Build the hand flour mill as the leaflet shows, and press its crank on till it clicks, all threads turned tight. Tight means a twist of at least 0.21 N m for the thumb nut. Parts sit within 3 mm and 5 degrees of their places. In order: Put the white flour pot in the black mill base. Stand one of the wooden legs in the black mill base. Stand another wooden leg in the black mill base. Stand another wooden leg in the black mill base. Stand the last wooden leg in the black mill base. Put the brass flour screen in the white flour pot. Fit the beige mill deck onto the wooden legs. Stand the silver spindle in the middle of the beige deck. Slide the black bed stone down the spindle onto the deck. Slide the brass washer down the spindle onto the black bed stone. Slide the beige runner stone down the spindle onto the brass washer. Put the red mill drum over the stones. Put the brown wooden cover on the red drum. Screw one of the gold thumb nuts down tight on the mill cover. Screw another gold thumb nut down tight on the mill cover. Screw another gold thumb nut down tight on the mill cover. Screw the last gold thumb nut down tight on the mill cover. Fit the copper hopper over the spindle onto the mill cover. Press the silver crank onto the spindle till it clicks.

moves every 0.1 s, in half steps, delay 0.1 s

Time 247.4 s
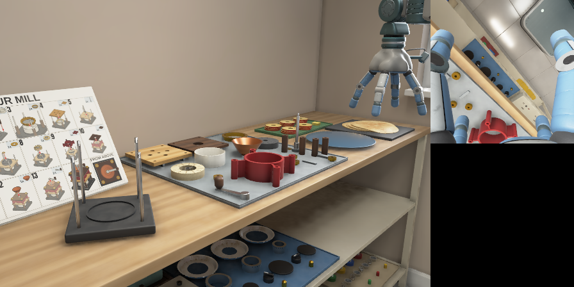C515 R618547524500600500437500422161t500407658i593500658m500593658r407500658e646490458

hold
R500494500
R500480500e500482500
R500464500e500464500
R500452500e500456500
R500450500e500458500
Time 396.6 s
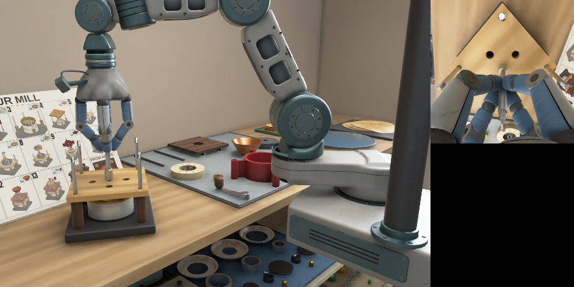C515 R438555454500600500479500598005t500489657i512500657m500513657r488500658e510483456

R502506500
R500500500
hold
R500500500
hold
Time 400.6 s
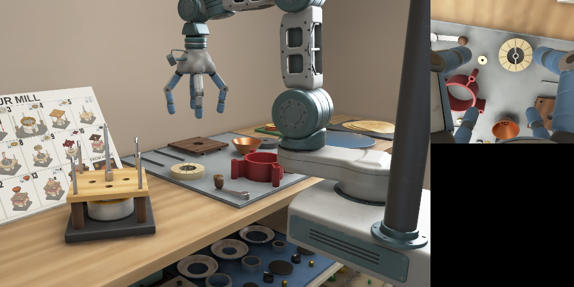C515 R485548521500600500486500599115t500433658i566500658m500567657r433500658e543475478

R558528584500504500500
R560528584500504500500
R560528584
R560528584502504500500
R560530586502504500500
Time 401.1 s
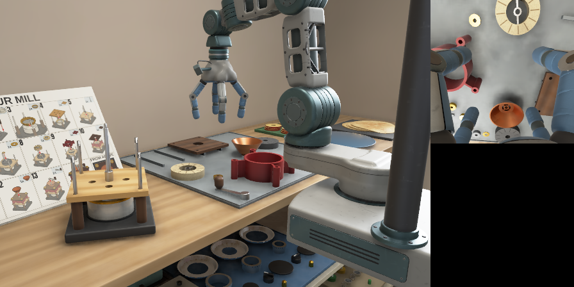C515 R501556544500600499488501599115t500433658i566500658m500567657r433500658e546476488

R560530586
R560530584500502500500
R558528584502504500500
R558528584502504500500
R558528584
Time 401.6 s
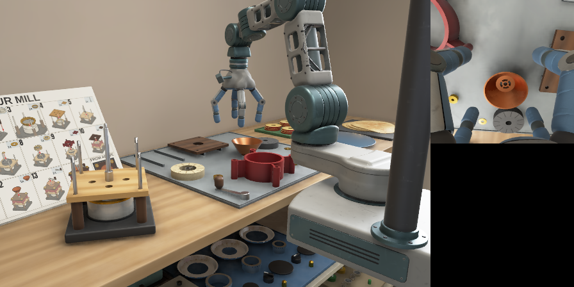C515 R517564567500600500491500600115t500433658i566500658m500567657r433500658e548479504

R560528584500504500500
R560528584
R560530584502502500500
R560530584502502500500
R558530584502504500500
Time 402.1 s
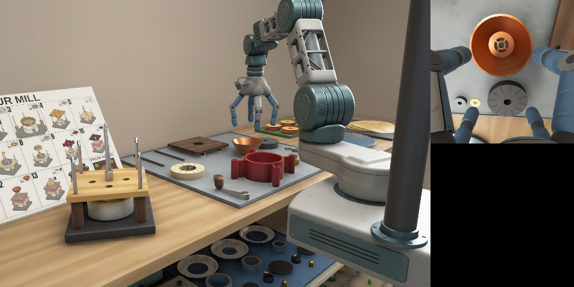C515 R533572590500600499494501600115t500433658i566500658m500567657r433500658e553485523

R555530578
R547532568502502500500
R529536544
R513536521
R502522506
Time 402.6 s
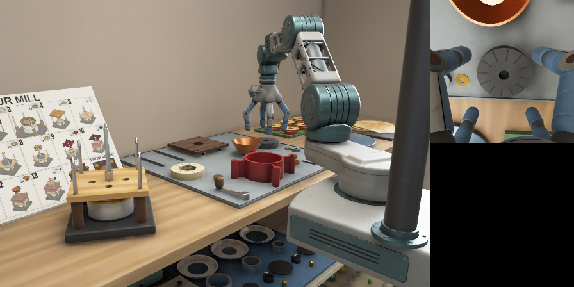C515 R545581607500600499496501600115t500433658i566500658m500567657r433500658e558496539

hold
hold
hold
R498520500
R498542502
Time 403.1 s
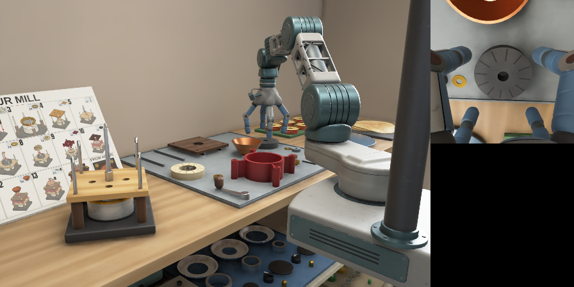C515 R545583608500600500496500600115t500433658i566500658m500567657r433500658e558497540

R498548502
R498540500
R500524500
hold
hold
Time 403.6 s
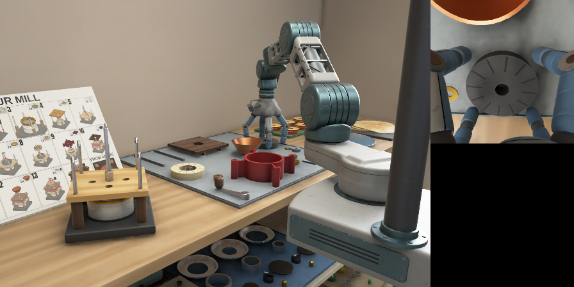C515 R545593608500600500496500600115t500433658i566500658m500567657r433500658e558501542

Rt500504500i496500500m500494500r505500500
hold
Rt500504500i496500500
Rt500504500i496500500m500495500r505500500
Rt500504500i495500500m500495500r505500500
Rt500505500m500495500r505500500
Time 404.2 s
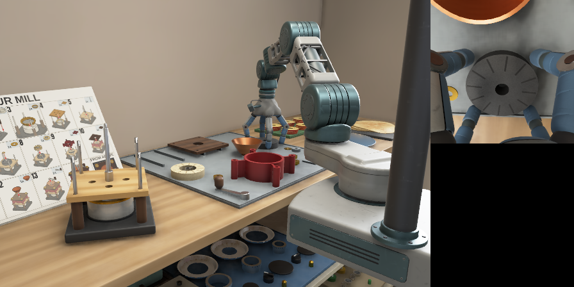C515 R545592608500600500496500600103t500439658i561500658m500560657r439500658e558501542

Rt500505500i495500500m500495500r505500500
Rt500505500i495500500m500495500r505500500
Rt500505500i495500500m500495500r505500500
Rt500500499i499500500m500501500r500500499
Rt500506499i491500499m500490499r510500499
Rt500513498i480500497m500480497r520500497
Rt500518497i473500494m500472494r528500494
hold
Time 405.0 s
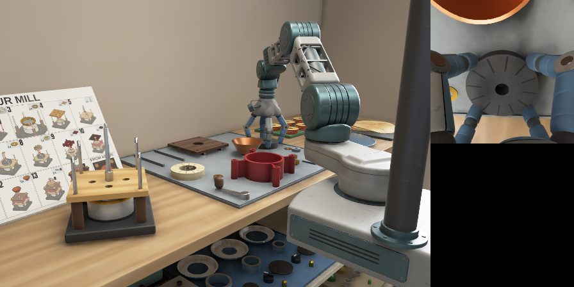C515 R545593608500600500496500600091t500445657i555500658m500554657r445500657e558501542

hold
R500476498
R498450496
R489422485
R478408468
R462418447
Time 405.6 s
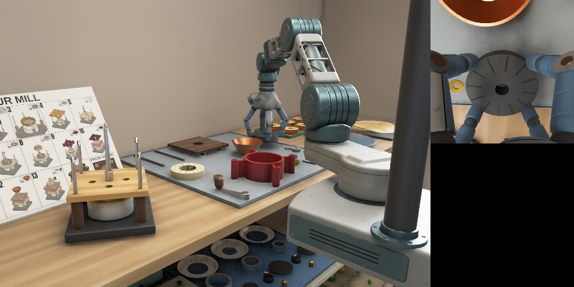C515 R544584607500600500496500600090t500445657i554500657m500554657r446500657e558497539

R451438430
R442458418
R440468414
R440472412
R440472412
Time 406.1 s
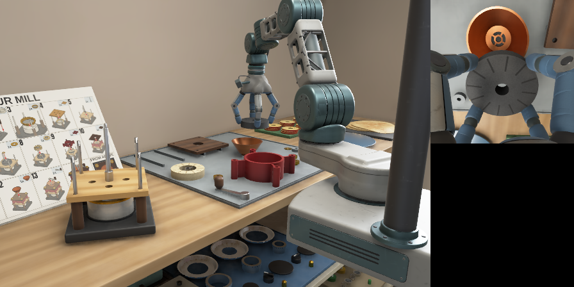C515 R531569588500600501496499600090t500445657i554500657m500554657r446500657e552485521

R438472411
R438472413
R440472414
R440472414
R440472412
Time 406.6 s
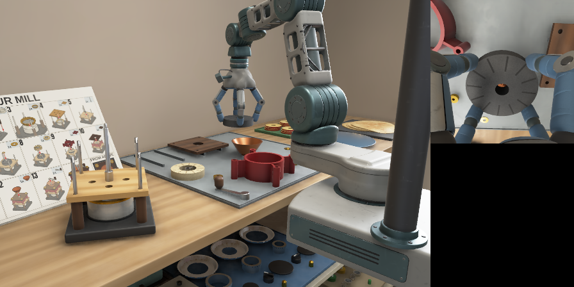C515 R515562565500600501496499600090t500445657i554500657m500554657r446500657e548478502

R438472411
R438472413
R440472414
R440472414
R440472414
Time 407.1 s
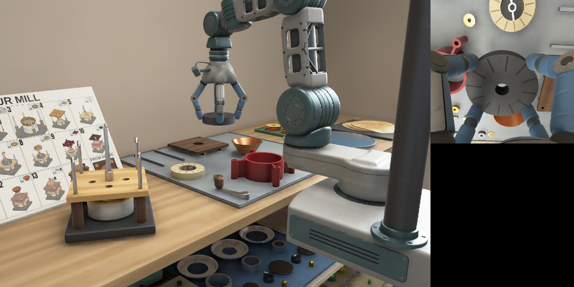C515 R498555541500600500496500600090t500445657i554500657m500554657r446500657e545476487

R438472413
R440472414
R440472414
R440472412
R438472413
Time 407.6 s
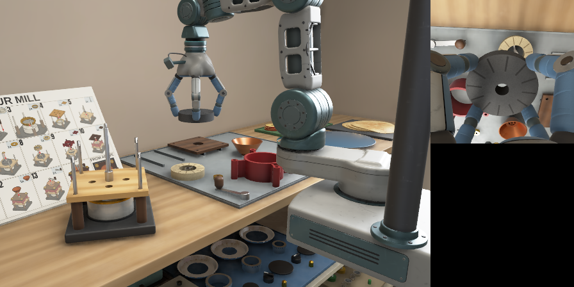C515 R482548517500600500496500600090t500445657i554500657m500554657r446500657e541476476

R440472414
R440472414
R440472414
R440474414
R440474414
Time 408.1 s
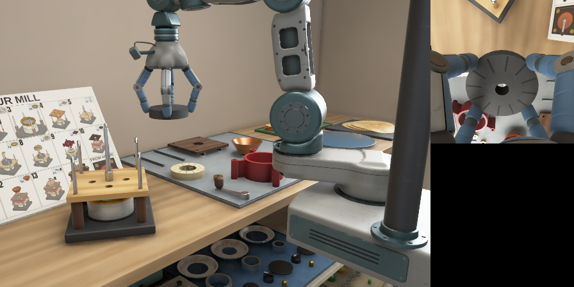C515 R466541494500600500496500600090t500445657i554500657m500554657r446500657e533476469

R440472414500500500500
R440472414
R440474414
R440474414
R444476418
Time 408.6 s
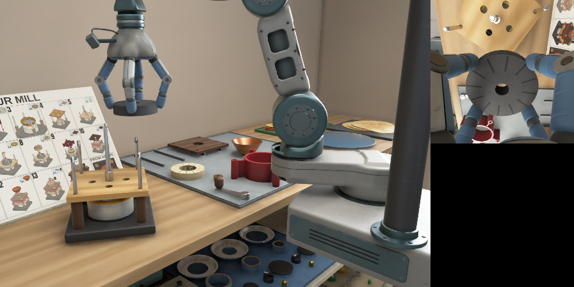C515 R449535470500600500496500600090t500445657i554500657m500554657r446500657e520479461

R449482428
R465504451
R482520475
R495516492
R500504498
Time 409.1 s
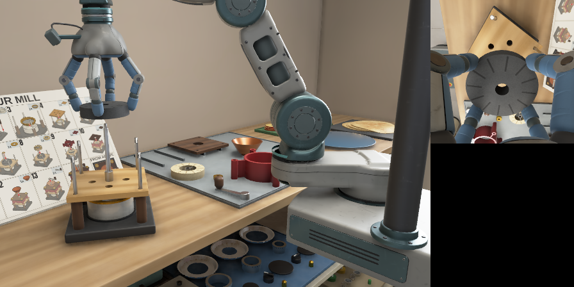C515 R438534454501600500496500600090t500445657i554500657m500554657r446500657e509484454

hold
hold
hold
hold
R502518500
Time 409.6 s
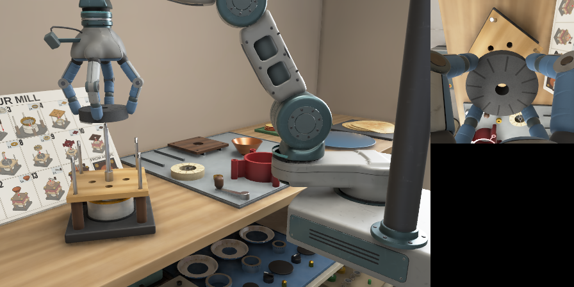C515 R438535454500600500496500600090t500445657i554500657m500554657r446500657e509484454

R504540500
R502564502
R502578500
R502582500
R502574500
